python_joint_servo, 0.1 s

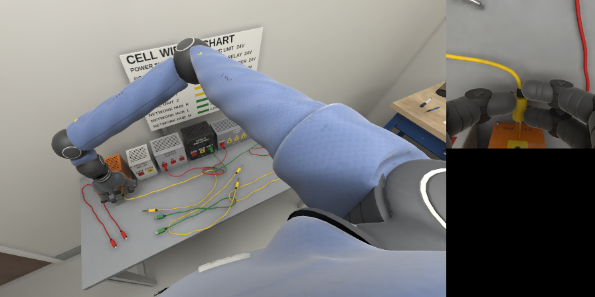R joints 85 -1 -111 93 -70 -10 93, 638 205 49, 6 0 -100, -1 100 0, 5, tips 0 -16 159, 15 10 160, -15 14 161. Torso joints 840. Base. Head -26 52. Camera 126 -35 829, 56 -27 -79, -44 -90 0
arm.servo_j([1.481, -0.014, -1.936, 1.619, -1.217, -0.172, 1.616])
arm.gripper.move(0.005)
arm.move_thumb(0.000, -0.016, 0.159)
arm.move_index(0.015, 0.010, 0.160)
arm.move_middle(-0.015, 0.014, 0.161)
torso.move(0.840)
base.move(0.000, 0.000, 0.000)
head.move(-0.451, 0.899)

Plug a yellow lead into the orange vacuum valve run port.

arm.servo_j([1.483, -0.016, -1.934, 1.602, -1.218, -0.165, 1.604])
arm.gripper.move(0.000)
arm.move_thumb(0.000, -0.003, 0.152)
arm.move_index(0.015, 0.002, 0.155)
arm.move_middle(-0.015, 0.002, 0.155)
head.move(-0.452, 0.899)
